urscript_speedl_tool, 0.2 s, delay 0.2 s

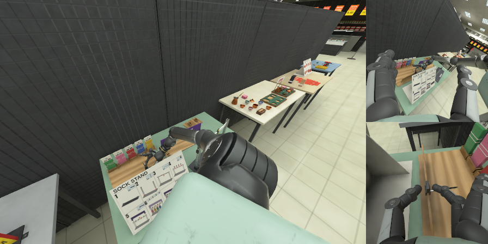R -242 776 455, -67 57 -47, -57 0 82, 21, tips 0 -20 145, 23 99 133, 0 19 147, -23 102 129. L -425 295 -22, 22 7 97, 91 -38 -18, 126, tips 0 76 145, 23 -74 147, 0 -74 147, -23 -74 147. Base. Head -60 40. Camera 892, 0 64 77, 100 0 0

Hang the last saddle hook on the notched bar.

speedl(in_tool([-0.001, -0.005, 0.005, 0.00, 0.00, 0.00]), a=5) # right
rq_move(211) # right
set_thumb([0.000, 0.000, 0.000]) # right
set_index([0.000, 0.000, 0.000]) # right
set_middle([0.000, 0.000, 0.000]) # right
set_ring([0.000, 0.000, 0.000]) # right
speedl(in_tool([0.000, 0.000, 0.000, 0.00, 0.00, 0.00]), a=5) # left
rq_move(0) # left
set_thumb([0.000, 0.000, 0.000]) # left
set_index([0.000, 0.000, 0.000]) # left
set_middle([0.000, 0.000, 0.000]) # left
set_ring([0.000, 0.000, 0.000]) # left
set_base([0.000, 0.000, 0.00])
set_head([0.00, 0.00])
